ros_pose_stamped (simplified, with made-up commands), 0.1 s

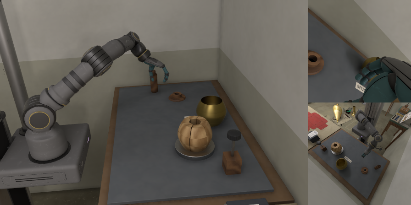R 489 359 163, 4 -1 -100, 97 -25 4, 43, tips 13 11 105, 18 67 106, 4 67 106. Base. Camera 424 -897 694, 3 89 -46, 100 -6 -5
pose: {position: {x: 0.4894, y: 0.3591, z: 0.1628}, orientation: {x: 0.790, y: 0.613, z: 0.010, w: 0.017}}
gripper: {position: 0.0427}
thumb: {thumb_x: 0.0130, thumb_y: 0.0115, thumb_z: 0.1048}
index: {index_x: 0.0178, index_y: 0.0666, index_z: 0.1057}
middle: {middle_x: 0.0035, middle_y: 0.0669, middle_z: 0.1055}
base: {forward: 0.0000, left: 0.0000, turn_left: 0.000}

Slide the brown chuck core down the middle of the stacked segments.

pose: {position: {x: 0.4732, y: 0.4174, z: 0.1620}, orientation: {x: 0.728, y: 0.686, z: 0.007, w: 0.005}}
thumb: {thumb_x: 0.0130, thumb_y: 0.0115, thumb_z: 0.1049}
index: {index_x: 0.0178, index_y: 0.0671, index_z: 0.1057}
middle: {middle_x: 0.0035, middle_y: 0.0668, middle_z: 0.1055}
base: {forward: 0.0000, left: -0.0001, turn_left: 0.000}
